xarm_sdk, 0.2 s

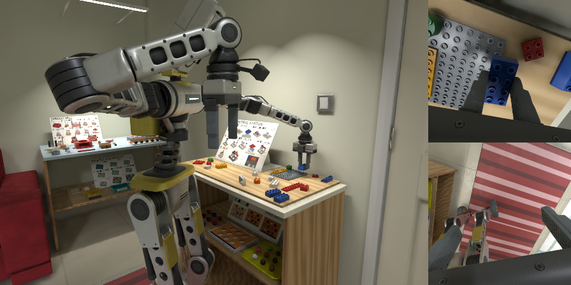R 350 -330 351, 0 0 -100, 0 -100 0, 110. L 479 522 73, 0 0 -100, 91 -42 1, 30. Base. Camera 538 -841 442, -38 91 -18, 92 38 -2
right.set_servo_cartesian([350.1, -330.3, 351.0, -180.0, 0.0, 0.0])
right.set_gripper_position(850)
left.set_servo_cartesian([479.1, 521.6, 73.1, 179.7, 0.1, 64.9])
left.set_gripper_position(234)
base.move(0.0, 0.0, 0.0)

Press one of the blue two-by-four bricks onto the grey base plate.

right.set_servo_cartesian([350.1, -330.2, 351.1, -180.0, 0.0, 0.0])
left.set_servo_cartesian([469.7, 541.9, 56.1, 179.7, 0.1, 58.4])
left.set_gripper_position(0)
